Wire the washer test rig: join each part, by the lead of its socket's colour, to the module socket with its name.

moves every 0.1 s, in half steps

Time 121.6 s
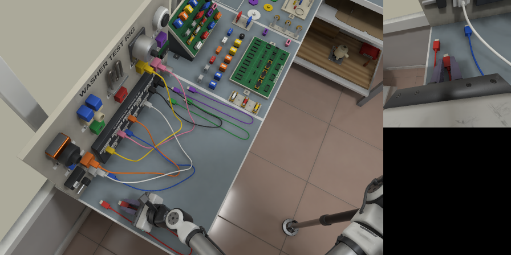C567 R469769291423558528533499594016e572688223

R526408499
R524396504500502500500
R520390504500504500500
R518390505500504500500
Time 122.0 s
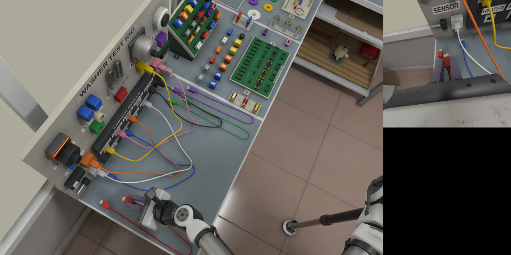C567 R475749291423557528534499594016e574669219

R516390506500504500500
R515394513500504500500e519398509
R507406534500504500500e507412523
R496426563500506500500e485434543
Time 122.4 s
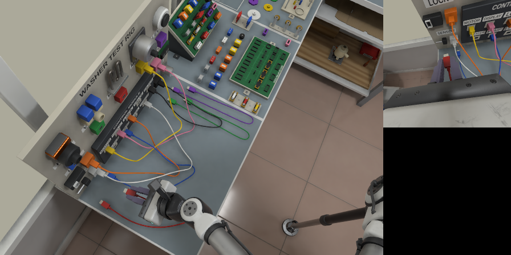C567 R478727294424557530537500593016e577648221

R484458589e464480546
R474486600500504500500e448514550
R471500608500504500500e442522560
R470504607500504500500
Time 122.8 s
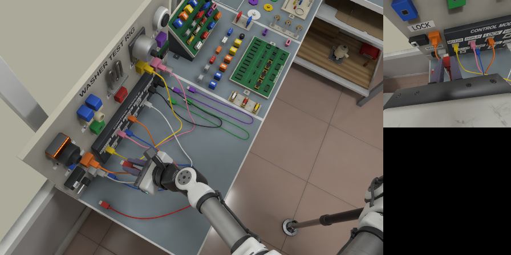C567 R474722314425558533540499592016e568647233

R474524596500504500500
R477548579501504502500
R483578548501504502500
R490600520500504500500
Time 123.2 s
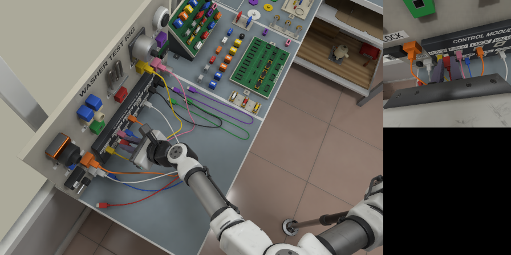C567 R469731331426557535543499590016e558657244

R491608504500504500500
R488604503
R484582508
R482556508
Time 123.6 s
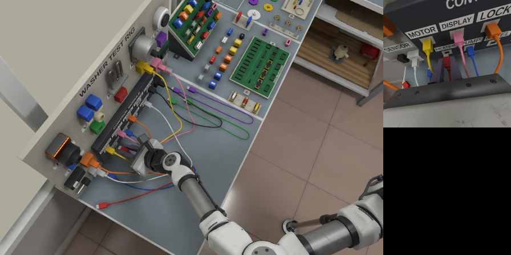C567 R466751332427557537544499590016e555675246

R487528506
hold
hold
hold
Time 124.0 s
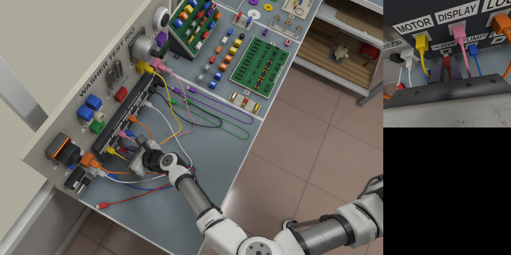C567 R464755333427557537544499590016e554678248

R493498503500502500500
R488498508
R486498509
R487500506
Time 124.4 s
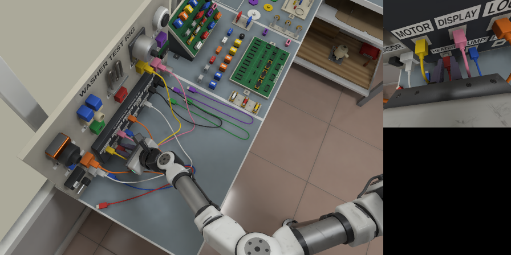C567 R462755334427558537545499589016e553678250

R487500506
R485498507
R482498508
R480498509
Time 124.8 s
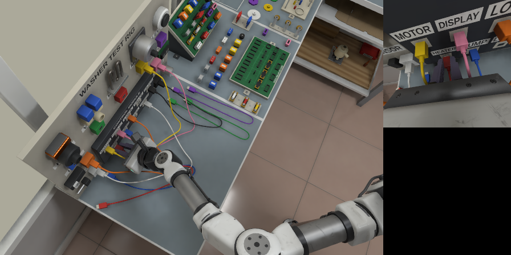C567 R461755335428558537545499589016e553677252

hold
hold
hold
hold
R496498502
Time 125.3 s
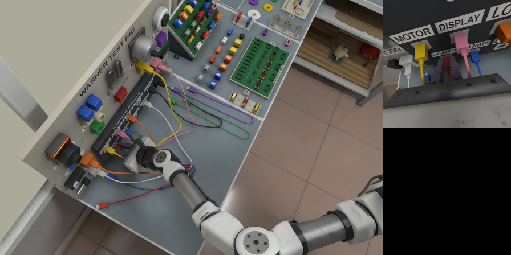C567 R460755335428558537545499589016e552677253

R502498499
hold
hold
R504498498
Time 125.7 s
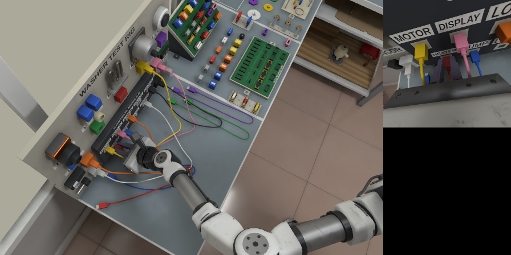C567 R460755335427557537545499589016e552678252

hold
hold
R500498500
hold
hold
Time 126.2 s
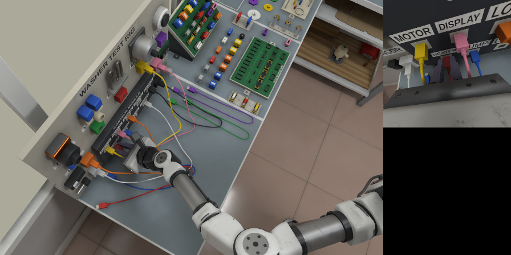C567 R460755335427557537545499589016e553678252

hold
R502498499500500500510
hold
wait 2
R501500497
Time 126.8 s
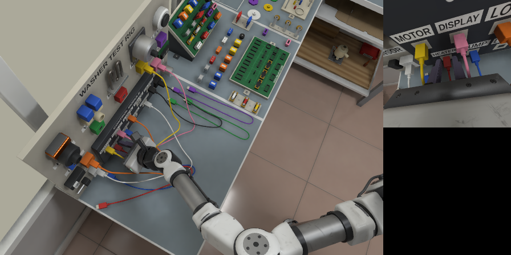C567 R461755335427557537545499589026e553677252

R522496490
R551490476
R570476465
R573462462
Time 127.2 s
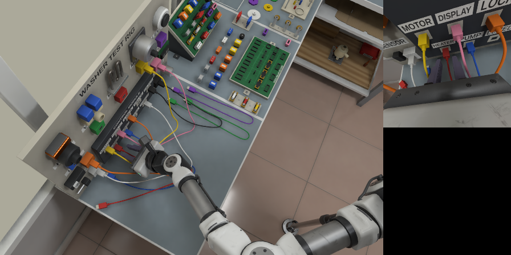C567 R469752331427557537545499589026e556676244

R554438473
R529414486
R512400497
R508398494
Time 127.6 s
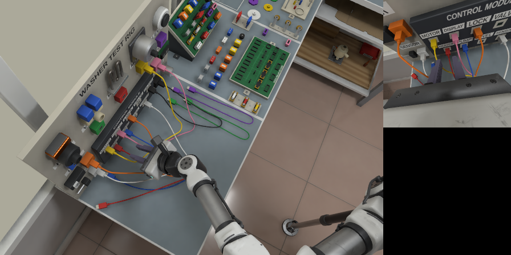C567 R477736327427557537545500589026e561661237

R511412475500496500500
R517432450500492500500
R520462424500488500500
R520484409500484500500
